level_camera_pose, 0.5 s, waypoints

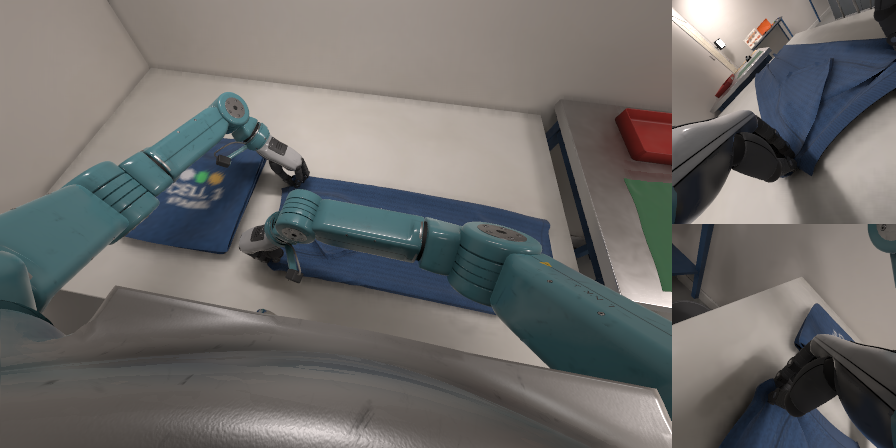R -155 570 209, 3 100 0, -98 3 17, 0, tips 15 30 124, 21 45 124, 5 46 125. L -114 569 421, 6 100 -1, -98 6 18, 0, tips 16 -42 124, 21 -55 125, 5 -56 125. Base. Camera 586, 0 89 46, 100 0 0
R461643302503600500402503517000t500500500i500500500m500500500 L472642355506600499402506518000t500500500i500500500m500500500 B500500500

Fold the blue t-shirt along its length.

R465638302503600500402503517000t505538483i497478487m500488493 L474638355505600499402505518000t504467481i499524488m500513494 B500499500
